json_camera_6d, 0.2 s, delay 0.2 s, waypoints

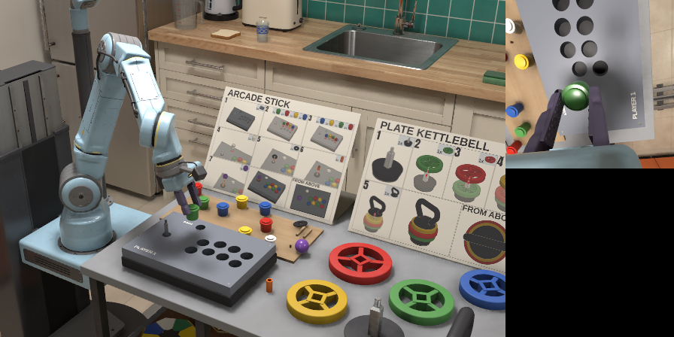R -150 91 1534, 32 92 24, -50 38 -78, 33. Camera 912, 1 -90 -44
{"arm": {"position": [-0.150, 0.091, 1.534], "rotation": [0.804, -0.125, -0.581, -0.504, 0.376, -0.778], "gripper": 0.033}}

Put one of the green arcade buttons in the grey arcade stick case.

{"arm": {"position": [-0.129, 0.130, 1.541], "rotation": [0.820, -0.137, -0.556, -0.473, 0.384, -0.793], "gripper": 0.024}}
